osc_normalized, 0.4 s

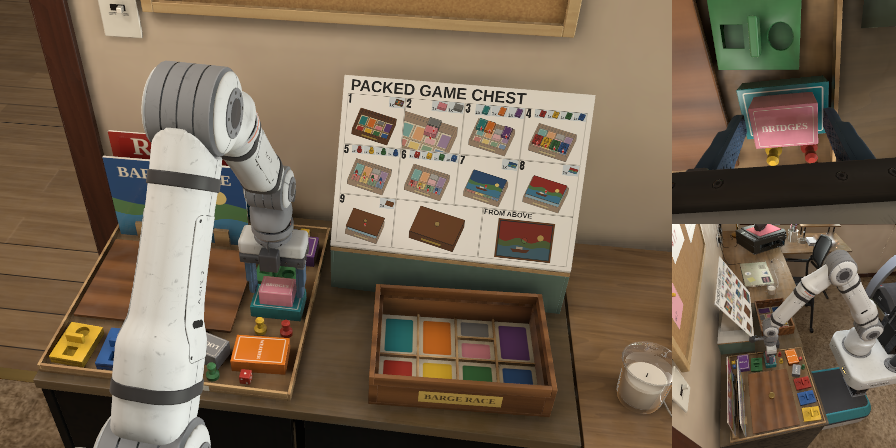R 546 -32 58, 0 0 -100, -1 -100 0, 74. Base. Camera -395 -282 1007, 76 12 -64, 15 -99 0

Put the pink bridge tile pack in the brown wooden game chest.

[-0.001, -0.002, 0.002, 0.000, -0.002, 0.000, 0.57, 0.000, 0.000, 0.000]
